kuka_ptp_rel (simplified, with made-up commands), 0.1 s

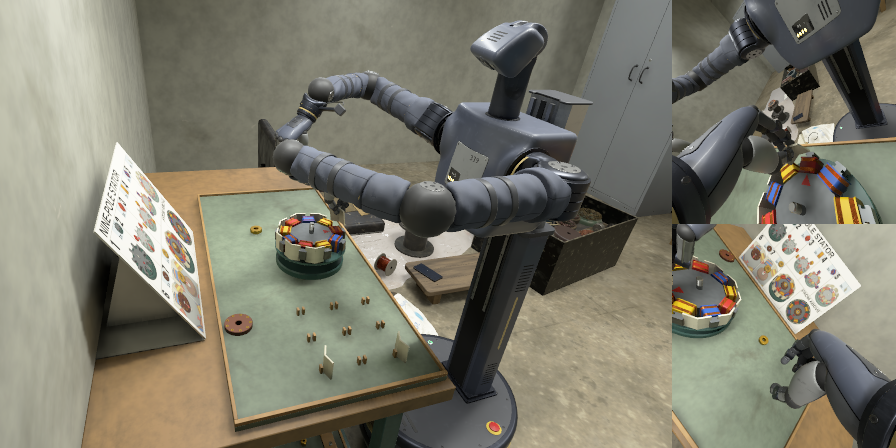R joints 123 77 -113 122 -94 59 -156, 481 -290 175, 0 0 -100, 92 39 0, 20, tips 15 22 124, 15 72 126, 6 44 74, -10 40 66, -21 39 59. L joints 91 10 -90 71 144 -91 -91, 426 -56 153, -24 -13 -96, 85 45 -27, 0, tips 15 -40 123, 24 -52 125, 7 -51 125, -10 -43 56, -22 -42 51. Torso joints 622. Base. Camera 795 808 628, -34 -81 -48, -93 34 9

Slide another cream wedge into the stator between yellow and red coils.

R: PTP_REL {A1 0.00, A2 -0.05, A3 0.00, A4 0.09, A5 -0.09, A6 0.01, A7 0.15}
R: GRIP(19.7)
L: PTP_REL {A1 -0.27, A2 -1.09, A3 -0.06, A4 -0.97, A5 -0.50, A6 -0.81, A7 -1.33}
